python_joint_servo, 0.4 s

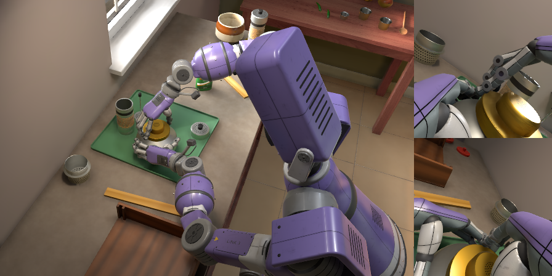R joints 125 78 -113 96 -67 41 141, 503 -352 104, 1 1 -100, 73 69 1, 88, tips 9 -6 123, 24 96 127, 6 98 126, -12 97 122. L joints 78 -15 -93 62 -26 -45 164, 504 -341 59, 24 -90 -37, -97 -26 0, 96, tips 16 27 114, 21 -114 119, 5 -117 119, -13 -114 118. Torso joints 386. Base. Camera 305 607 1166, 2 -67 -75, -99 -11 8
right.servo_j([2.189, 1.366, -1.966, 1.680, -1.169, 0.708, 2.459])
right.gripper.move(0.088)
right.move_thumb(0.009, -0.006, 0.123)
right.move_index(0.024, 0.096, 0.127)
right.move_middle(0.006, 0.098, 0.126)
right.move_ring(-0.012, 0.097, 0.122)
left.servo_j([1.360, -0.256, -1.616, 1.089, -0.449, -0.788, 2.859])
left.gripper.move(0.096)
left.move_thumb(0.016, 0.027, 0.114)
left.move_index(0.021, -0.114, 0.119)
left.move_middle(0.005, -0.117, 0.119)
left.move_ring(-0.013, -0.114, 0.118)
torso.move(0.386)
base.move(0.000, 0.000, 0.000)

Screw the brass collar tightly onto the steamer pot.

right.servo_j([2.131, 1.297, -1.895, 1.530, -0.963, 0.894, 2.052])
right.gripper.move(0.096)
right.move_thumb(0.013, -0.012, 0.123)
right.move_index(0.022, 0.101, 0.126)
right.move_middle(0.005, 0.105, 0.126)
right.move_ring(-0.012, 0.106, 0.122)
left.servo_j([1.355, -0.267, -1.615, 1.077, -0.456, -0.800, 2.863])
left.move_thumb(0.014, 0.027, 0.114)
left.move_index(0.021, -0.112, 0.120)
left.move_middle(0.005, -0.113, 0.120)
left.move_ring(-0.013, -0.111, 0.119)
